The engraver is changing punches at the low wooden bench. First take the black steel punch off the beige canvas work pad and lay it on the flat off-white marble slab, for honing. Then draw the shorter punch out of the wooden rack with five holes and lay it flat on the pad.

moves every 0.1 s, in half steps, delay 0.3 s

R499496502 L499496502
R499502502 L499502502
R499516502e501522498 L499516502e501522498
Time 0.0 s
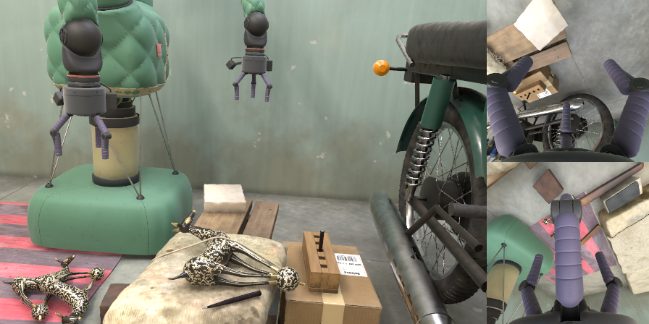C515 R419559464500600500493500400102e407413484 L510541597500600500507500600102e483406635

R499534502e501542498 L499536502e501542498
R499548502e500554500 L497550501e500554500
R500546500e502552501 L497548501e498554499
R500534500 L499534502
Re501522498 Le498524499
hold
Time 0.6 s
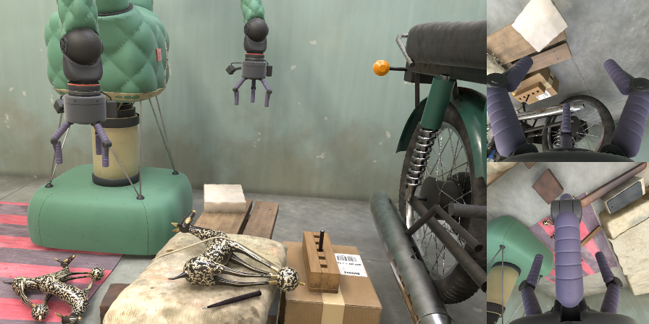C515 R419565464500600500493500400102e407421484 L510548598500600500507500600102e483414635

L500498500
hold
hold
hold
R515502496498500499460
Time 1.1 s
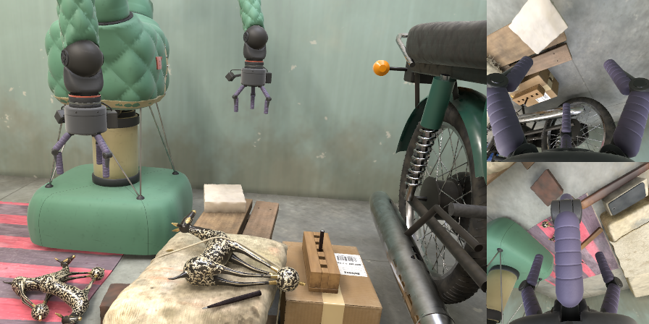C515 R419569464500600500493500400102e407423484 L510552597500600500507500600102e483416635

R532510488495498497460
R562520476493496496460
R582528468490496493500
R601534462488496492460
R610536458486496493460
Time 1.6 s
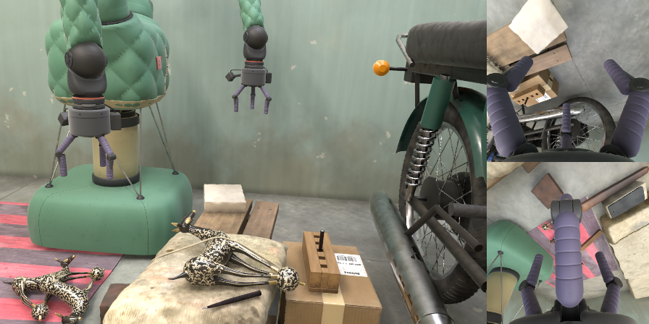C515 R424571462501600498494498400099e409426484 L510552597500600500507500600102e483416635

R614538456486494493460
R614538456487494491460
R611538457487494491460
R610540458487494491466
R601548462488496492500
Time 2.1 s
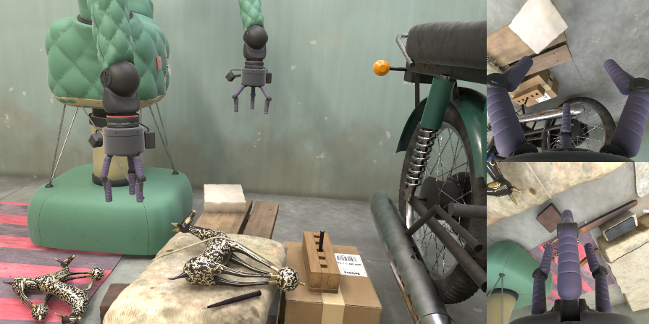C515 R449580452507599489498489401043e421438486 L510552597500600500507500600102e483416635

R588560465490496493500
R566572474492498494500
R543580483
R527584489
R517582492
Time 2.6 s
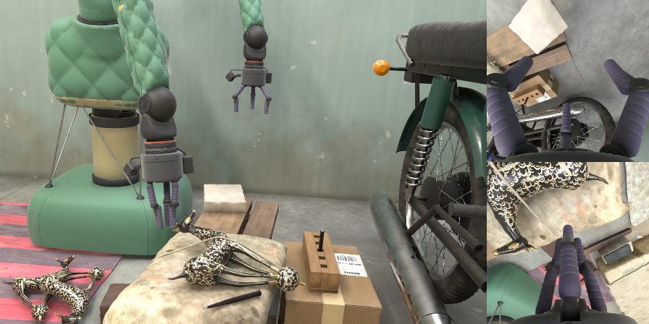C515 R468592445511598483500482402018e431456489 L510552597500600500507500600102e483416635

R509570497
R506552499
R501536498
R500524500
hold
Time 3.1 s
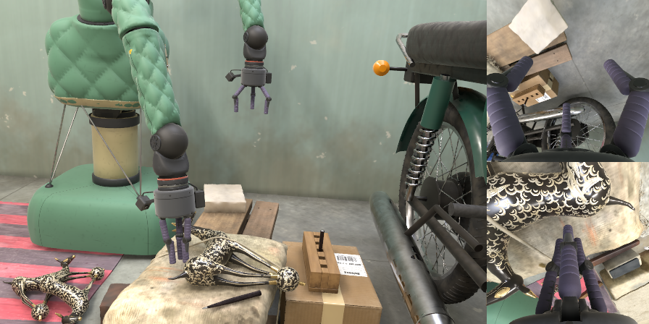C515 R473609443512598482500481402018e433477494 L510552597500600500507500600102e483416635

hold
hold
hold
R496508502
R496514502
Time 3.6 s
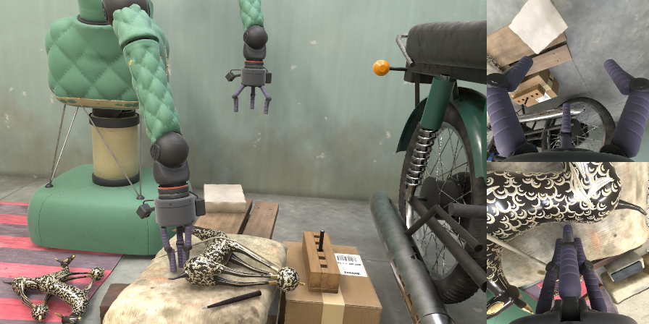C515 R473611443512598482500482402018e433481495 L510552597500600500507500600102e483416635

R496518502
R490520508
R481520511
R468518519
R457518529
R447520536
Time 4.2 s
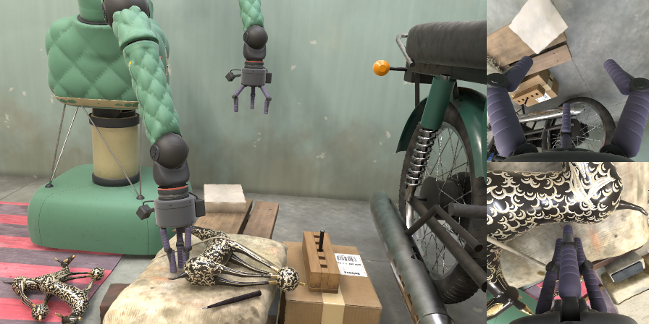C515 R473611443513597482500481402017e433481495 L510552598500600500507500600102e483417635

R443520539501498503500 L499496502
R438520542
R439522548
R445522552
R450524560
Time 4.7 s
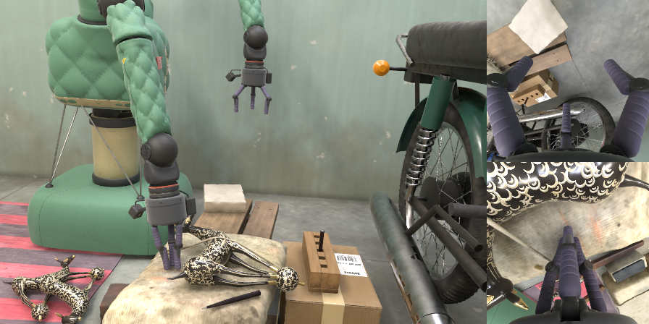C515 R466612447515597480500479402014e429477493 L510552597500600500507500600102e483416635

R459524569
R468524577
R477526584
R486526589
R492526591 L498498499
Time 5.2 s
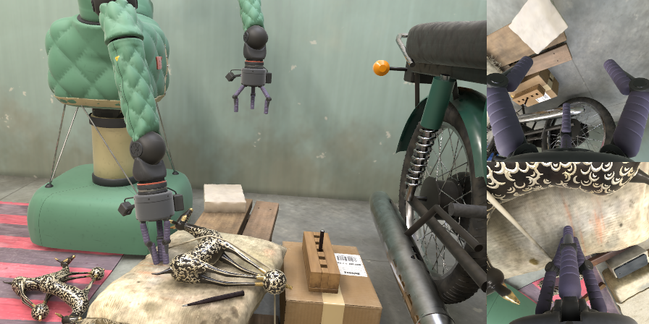C515 R460612453515596478501477403015e425476498 L510552598500600500507500600102e483416635

R495526593
R497526594
R500526594
R500526594
R500526594
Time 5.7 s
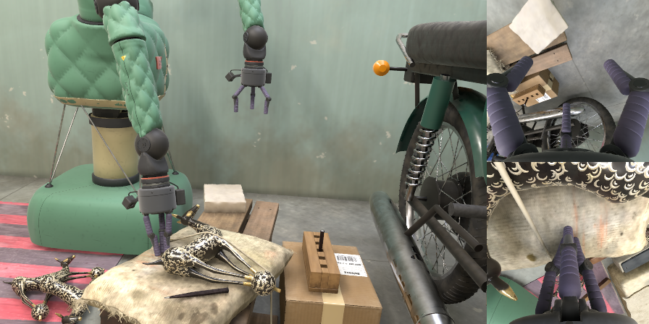C515 R460613464513596477500477403014e424477508 L510552597500600500507500600102e483417635

R500526594 L499496502
R500526594
R498526593509500501497
R499524591
R499524588
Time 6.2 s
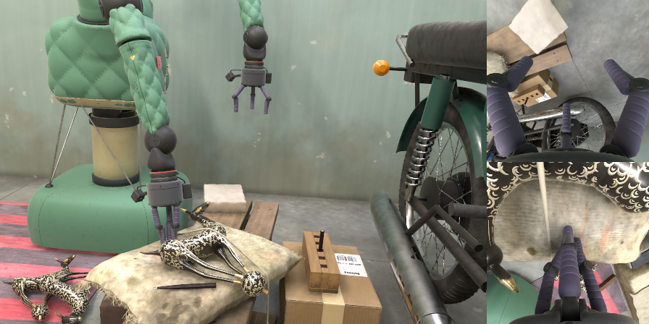C515 R462613474513596477501477403016e424478518 L510552597500600500507500600102e483416635

R497524583
R495524564
hold
hold
R504498491500500500505
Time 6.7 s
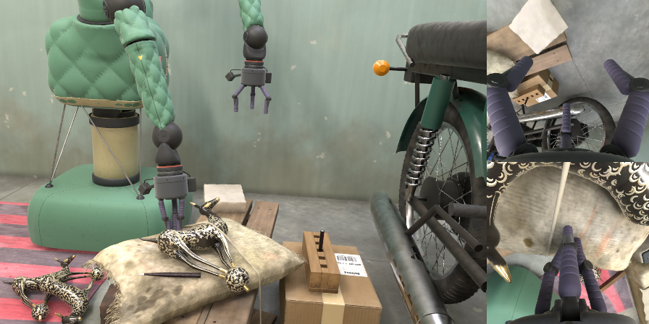C515 R462614490511597480500479402016e423477527 L510551598500600500507500600102e483416635

hold
hold
hold
R505508489498500496490
L498498499
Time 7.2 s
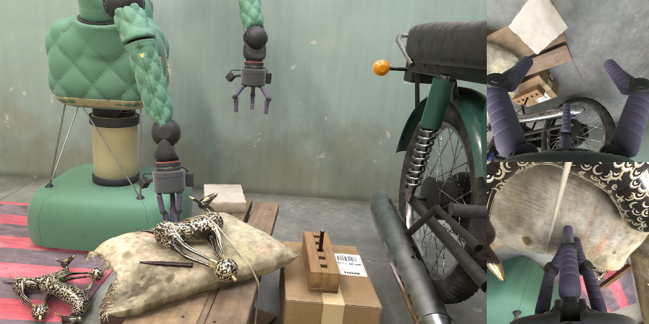C515 R460613495510598482501482402014e423475528 L510552598500600500506500600102e483417636

R504506491497500498505 L499498497
R504504491
R503502492
R503502492
R501500496
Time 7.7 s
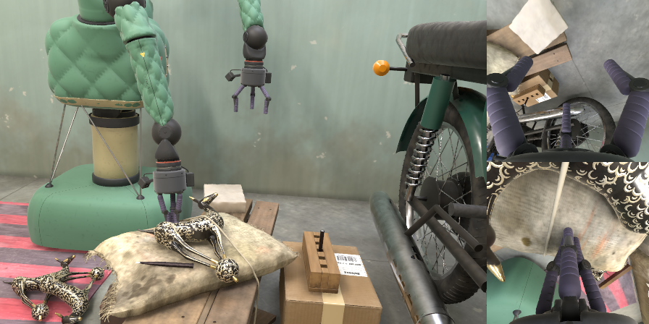C515 R460613494510598482501482402010e423474527 L510552597500600500507500600102e483416635

hold
R501498496498500499528
R501486496
R500470500e503474492
R497440505e502442487
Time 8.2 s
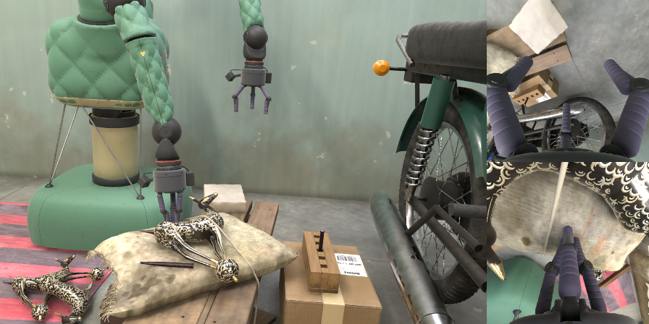C515 R460612494510598481500481402022e423474527 L510552597500600500507500600102e483416635

R498408503e502410479
R498394482e506390456
R495396458502498501500e510394435
R494420423503498502500e518414406
R491452395507498504500e519450392
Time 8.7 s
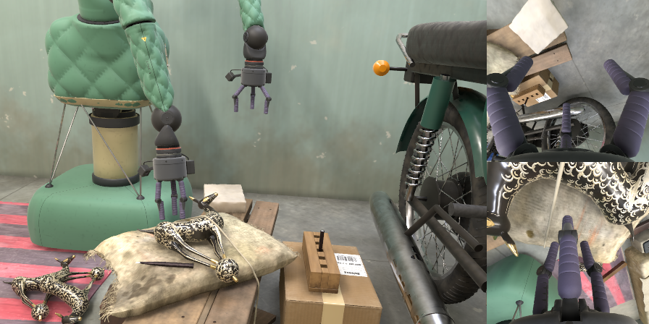C515 R461599493511598481501481402046e423460524 L510552597500600500507500600102e483416635

R490482378506498506500e521486389
R489496370507500507500e517506396
R491500371506498506500e513516405
R493498375506498506500
R495498393
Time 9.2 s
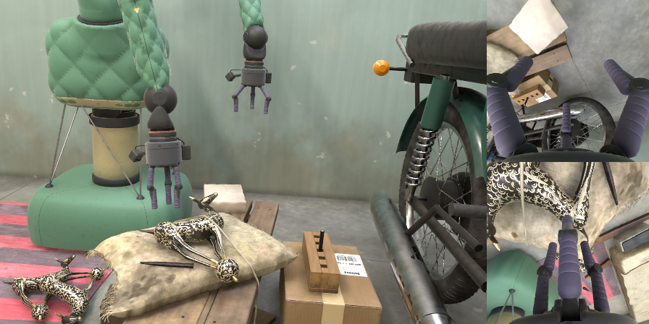C515 R459590469507599485502485401047e426450503 L510551597500600500507500600102e483416635

R498496417
R498494446502500501500
hold
hold
hold
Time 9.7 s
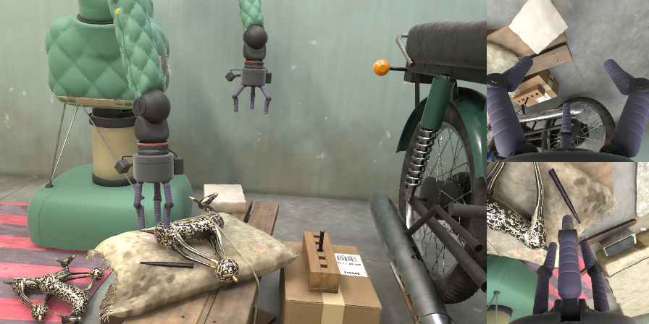C515 R458591451505599488504488401047e427453489 L510552597500600500507500600102e483416635

hold
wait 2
R500494500
R498492499
hold
hold
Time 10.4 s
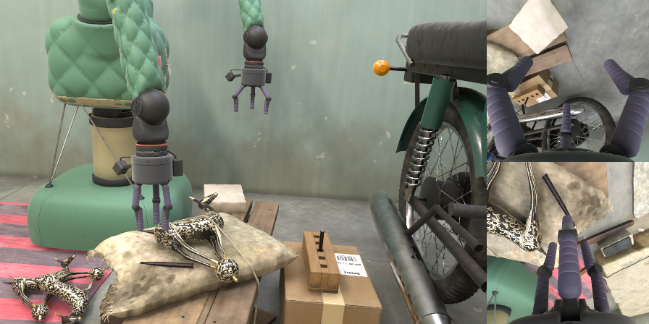C515 R458590449505599488504488401047e428453489 L510552597500600500507500600102e483416635

R499496502
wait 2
R500504500
R501516496499502502500
R498536492
R499554487499504502500
R497564486500504500500
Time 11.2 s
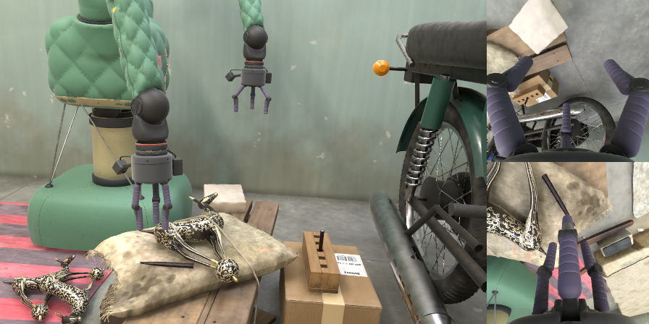C515 R458591449504599488504488401047e428454489 L510552597500600500507500600102e483416635

R499566487
R499558490
R502548494
R502536497
R501524498498500499460
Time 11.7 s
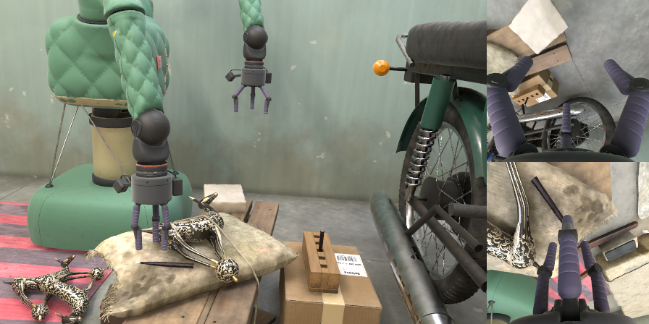C515 R458603446503599488501488401047e428470490 L510552597500600500507500600102e483416635

R501514498498500499460
R500506500500500500460
R501500498500500500460
R499498497498500499469
hold
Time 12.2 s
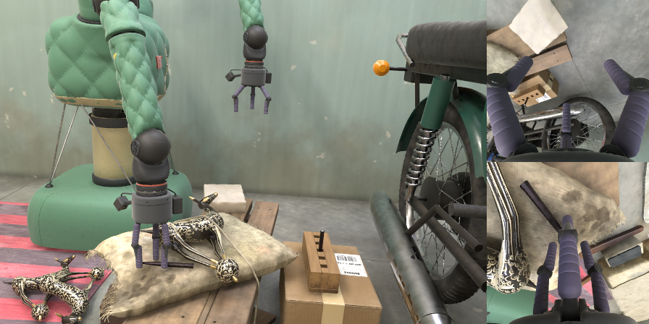C515 R458611446503599488501488401031e428477492 L510552597500600500507500600102e483416635

hold
R499496502
hold
hold
hold
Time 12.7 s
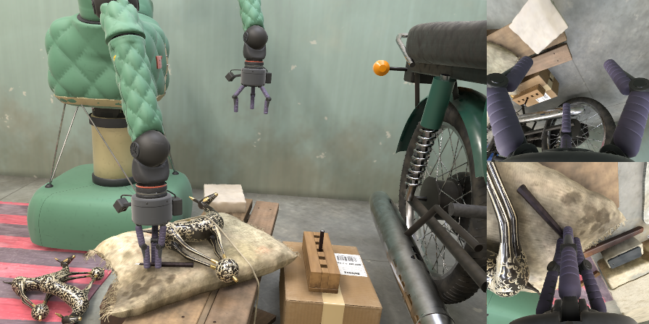C515 R458611445504599488501488401013e428477492 L510552597500600500507500600102e483416635

R499492502 L496498502499498502460
R501476503503500499500 L480502501499490509460
R499454504504500498500 L460510499499480516460
R499420504506498494500 L431520495498466528500
R500392507508498491500 L413526490496454538460
R502372518512498489500 L402524485494448544460
R511370534516496487500 L405520477493446546462
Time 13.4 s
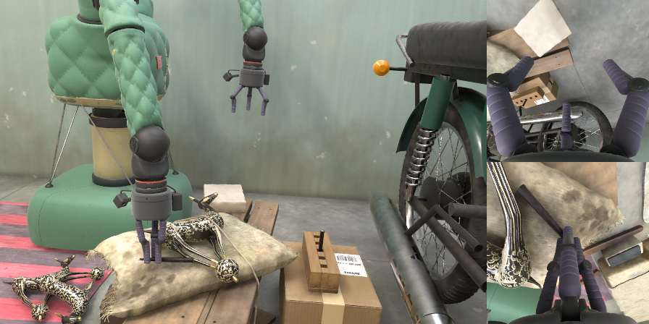C515 R458605446505599489501489401013e428470490 L504553597492600499496500600088e483418635

R525388563521496483500 L409512470492446545500
R541414590524494478500 L415508462492444545500
R551444614527494475500 L420502454490444544500
R559466624528492473500 L429498448489444545500
R561480628528494473500 L441494441487444544500
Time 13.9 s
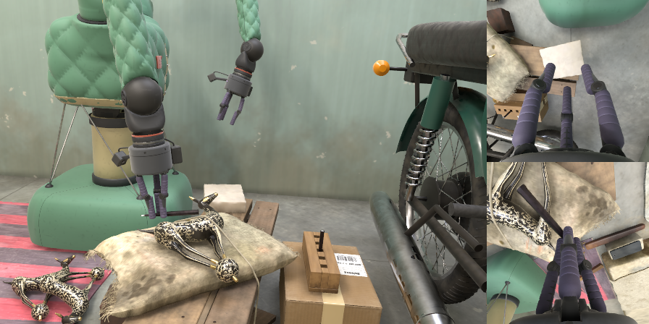C515 R463580457518598503504502400013e426443485 L482558591460590483454496589032e486425636

R563484629528494473500 L450490438485444543500
R562484631528494473500 L463486434485442540500
R562484631528492473500 L473484433485442540500
R563486629528492473500 L488482432484440538500
R563486629528494473500 L499484434484440538500
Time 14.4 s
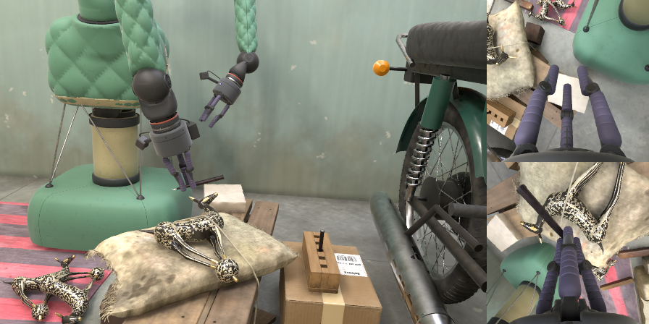C515 R476576484535591523511521403013e428439490 L471557577446572456424483563032e487433638

R563484629528494473500 L514484437484438535500
R562484631528494473500 L524486439484438535500
R562482631528494473500 L537488445485436533500
R560484629527494475500 L547492452484436530500
R559484627527494475500 L559498463487434527500
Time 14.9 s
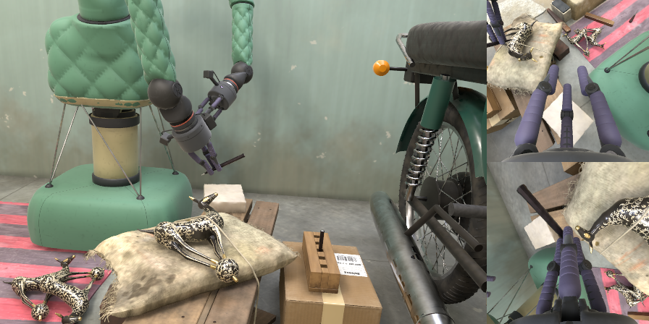C515 R488574509548578541520535409013e433443497 L472554564454554429411467532032e487441640

R555484619524494475500 L568502471488434525500
R545486595519496479500 L573508481490432525500
R532488570516498484500 L578514492492432523500
R519492539 L582522504493432522500
L582526514494432520500
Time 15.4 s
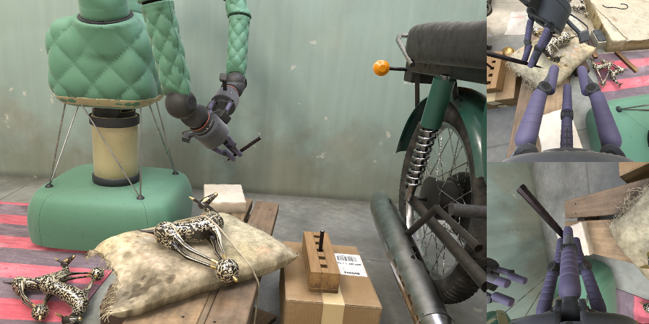C515 R500571535557560556531547417013e439451505 L484555556484539409415448493032e486449642

L574524519496440517500
L557520519498452513500
L535512512500470507500
L514506507
hold
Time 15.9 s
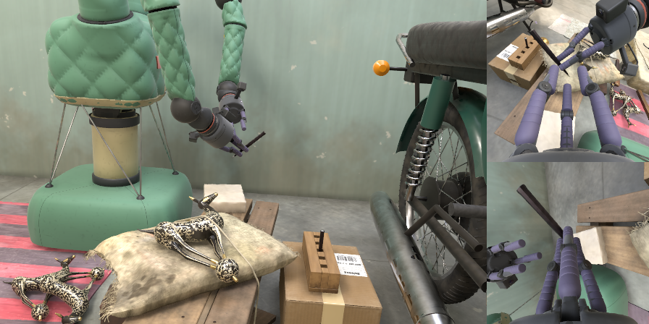C515 R503571540559556558533549419013e440453507 L501560558521536409434436459032e484456643

hold
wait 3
L498494499
L498492499
hold
hold
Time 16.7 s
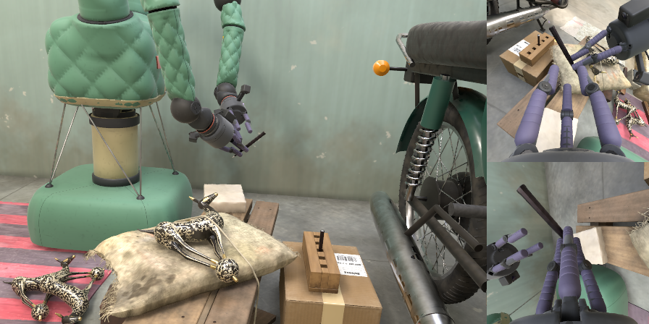C515 R503571540559556558533549419013e440453507 L503561558527536411438435455032e483457643

hold
L502502489
L507508476
L512516457
L515522445
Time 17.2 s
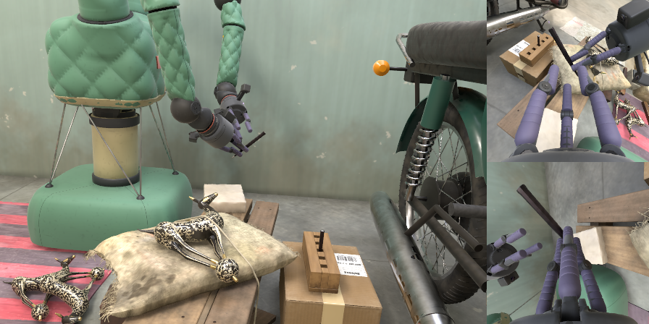C515 R503571540559556558533549419013e440453507 L503561557527536411438435455032e483456643

L517524442
L517522446
L513514458
L507510471
L503502485
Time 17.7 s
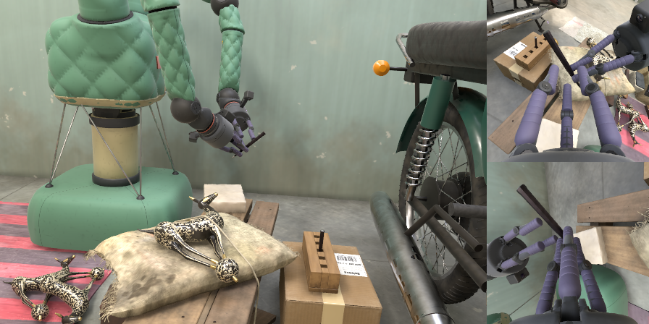C515 R503571540559556558533549419013e440453507 L507566546526536411438435455032e481463633

hold
hold
L499496502498500499468
hold
L500498500
hold
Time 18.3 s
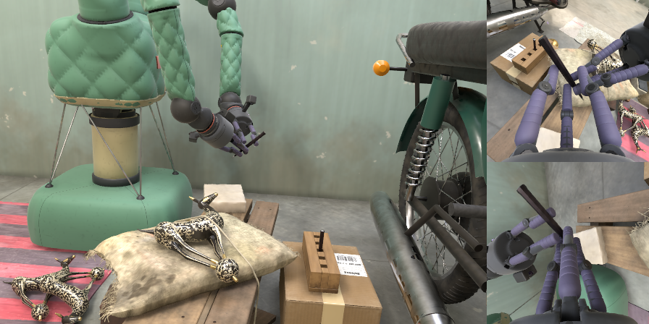C515 R503571540559556558533549419013e440453507 L507567543527536411438435455032e479465630

hold
hold
hold
hold
hold
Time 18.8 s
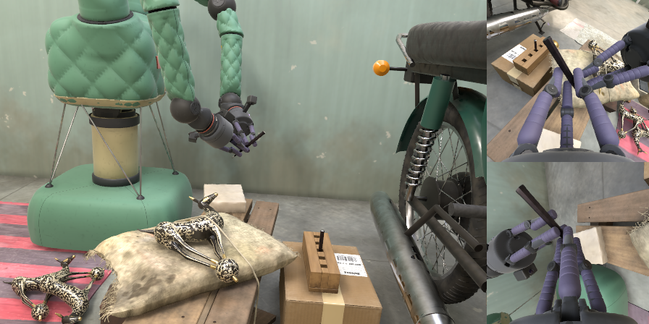C515 R502571540559556558533549419013e440453507 L508568543527536411438436455016e479465630

hold
R502496501500498500521
hold
L494496501499502502500
hold
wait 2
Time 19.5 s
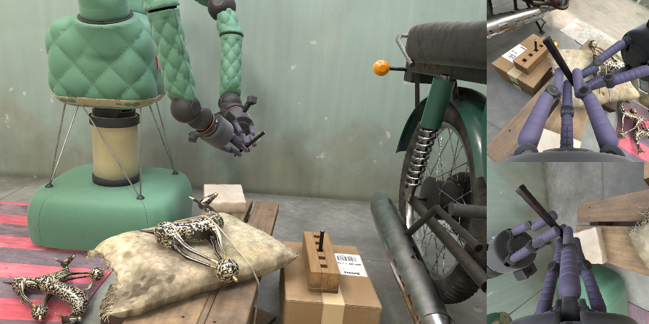C515 R502571540559556558533549420026e440453506 L508567543527536411438435456015e479465630

R492492497
R481482485
R464466468497494498500
R449452451489484495500
R449440447480468494500 L500496500504504493500
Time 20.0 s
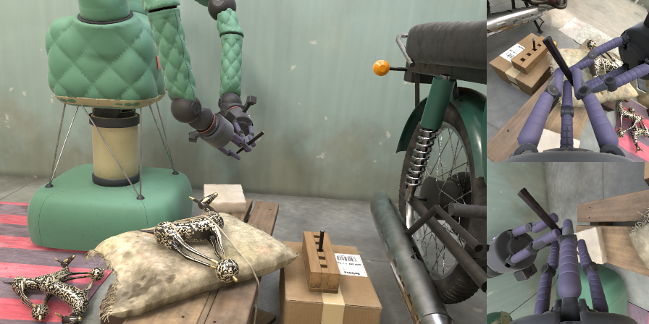C515 R501570538559556558533549419034e440452506 L507568543526536410438435456015e479465630

R465436452470452492500 L500496500511510481500
R495436465462442492500 L500494500517520463500
R523438480461436490500 L499494502525528449500e508482496
R541444489462440492500 L499494502530532441500
R543452493467448492500 L502494501531534436500
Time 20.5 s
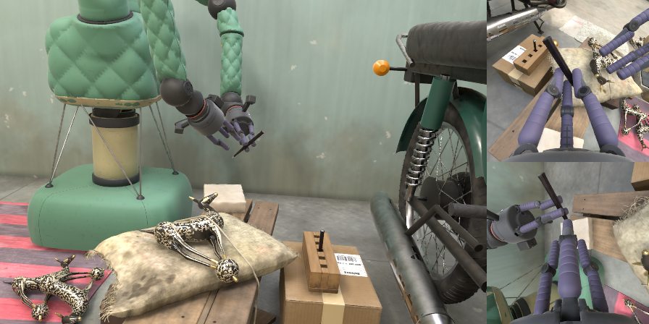C515 R494558528545564562558532425034e436438501 L507567543525539411427447457015e479464630

R531464497477464494500 L502492501532536435500
R517478500488480497500 L500492500532536435500
L500494500534536436500
R502496501498498499500 L500494500534536436500
L502494501530532441500
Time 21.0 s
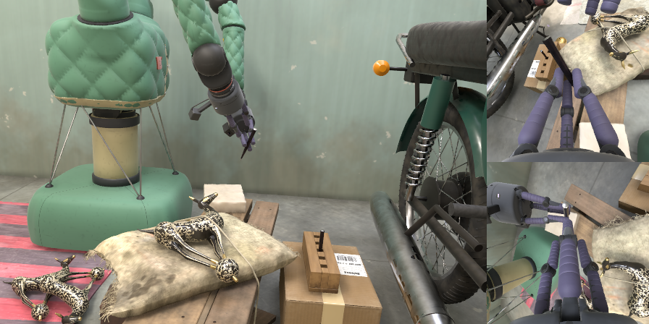C515 R501550527529574560580516442034e443428505 L508567543523548415404497473015e480458628

L502492501523528451500
L502494501516520465500
hold
hold
L499496502
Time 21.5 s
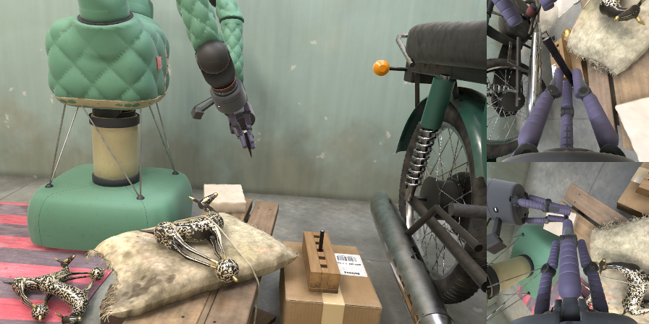C515 R501550527529575560580515442034e443428505 L508566543525555420407537497015e478454626

hold
L499496502500500500500
hold
hold
R496496502
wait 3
R503506509
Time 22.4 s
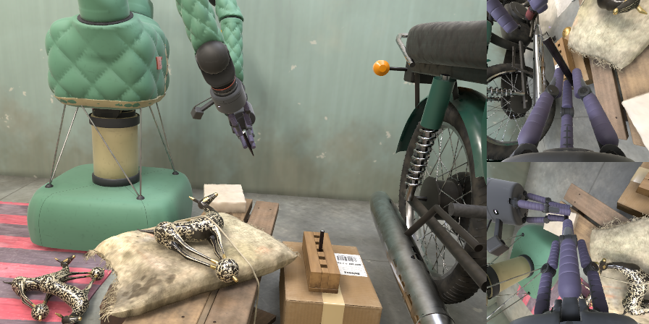C515 R501550527529575560580516442034e443428505 L508566543525555420407538498015e478454626

R507516519
R513532531
R516542537
R518542538
R514538536
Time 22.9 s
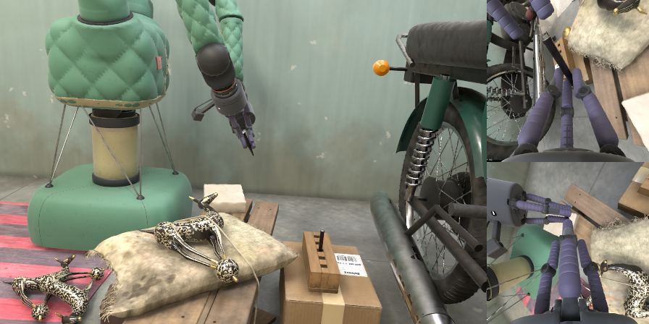C515 R502554530529575560580516442034e445430506 L508566543525555420407538498015e478454626

R511528527
R507518519
R505508511
hold
hold
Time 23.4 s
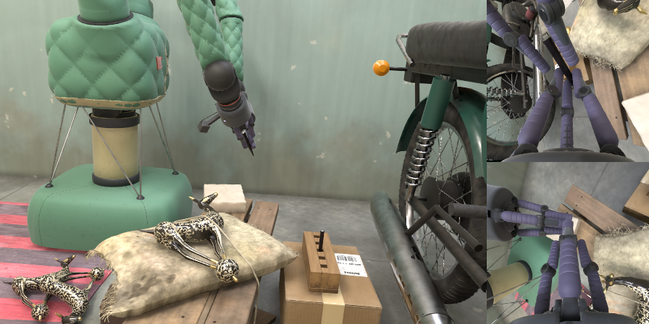C515 R505561536529575560580516442034e448438509 L508566543525555420407538498015e478454626

R499498502500500500466
hold
hold
hold
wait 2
L502492501
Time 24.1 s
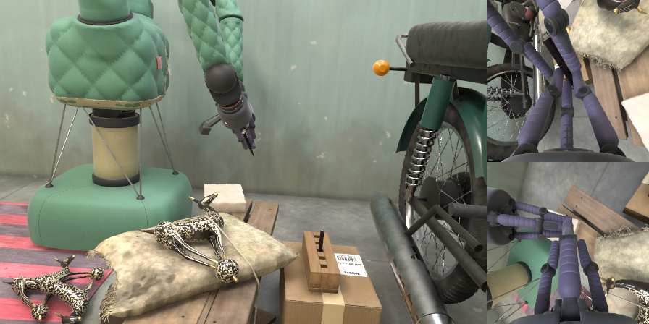C515 R506562537529574560580516442031e449438509 L508567543524555420407538498015e477454626

hold
hold
hold
L499496502500500500500
hold
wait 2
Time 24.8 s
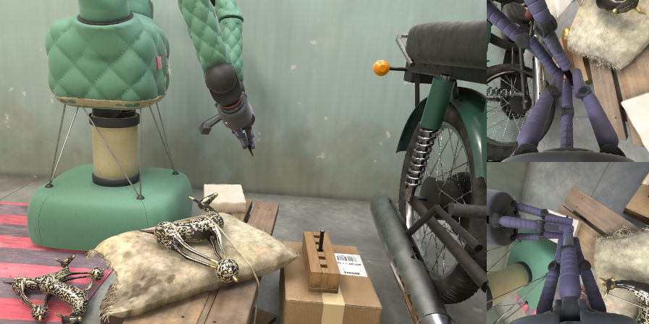C515 R506562537529574560580516442010e449438509 L508567543524555420407538498015e477454626

L499496502500500500517
hold
hold
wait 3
L497488505498500499500
L494478520
